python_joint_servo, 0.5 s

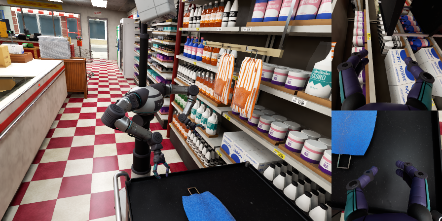R joints 117 74 35 115 35 59 11, 361 -376 965, 55 -39 -74, -58 -81 0, 28, tips 0 -20 96, 8 19 97, -8 19 97. L joints 97 38 27 123 -30 76 -41, 379 155 960, 94 -22 -26, -25 6 -97, 56, tips 0 34 95, 8 -33 96, -8 -33 97. Torso joints 403. Camera 648 -1001 1560, -40 84 -37, 88 46 8
right.servo_j([2.036, 1.284, 0.611, 2.007, 0.603, 1.028, 0.198])
right.gripper.move(0.028)
right.move_thumb(0.000, -0.020, 0.096)
right.move_index(0.008, 0.019, 0.097)
right.move_middle(-0.008, 0.019, 0.097)
left.servo_j([1.689, 0.663, 0.464, 2.140, -0.524, 1.328, -0.716])
left.gripper.move(0.056)
left.move_thumb(0.000, 0.034, 0.095)
left.move_index(0.008, -0.033, 0.096)
left.move_middle(-0.008, -0.033, 0.097)
torso.move(0.403)

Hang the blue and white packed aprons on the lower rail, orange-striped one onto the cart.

right.servo_j([1.715, 0.820, 0.756, 1.747, 0.600, 1.014, 0.485])
left.servo_j([1.692, 0.665, 0.463, 2.143, -0.523, 1.328, -0.718])
left.move_thumb(0.000, 0.034, 0.096)
torso.move(0.402)
